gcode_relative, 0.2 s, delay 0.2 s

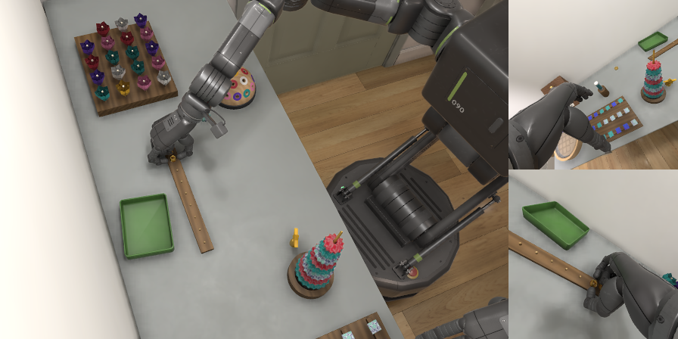R 680 -334 4, 5 13 -99, 98 -20 2, 11, tips 18 29 107, 18 65 108, 7 44 74, -10 40 66, -21 39 60. L 534 276 293, -2 -8 -100, -98 20 0, 96, tips 15 12 123, 21 -106 124, 4 -106 125, -13 -107 122, -28 -104 102. Camera 901 168 978, -34 -34 -88, -82 56 9

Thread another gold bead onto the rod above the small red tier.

T1 G91 G1 X0.0 Y0.0 Z0.0 A0.0 B0.0 C0.0 S3.5
T1 M100 (thumb) -0.1 3.6 -0.2
T1 M100 (index) 0.0 -3.6 0.0
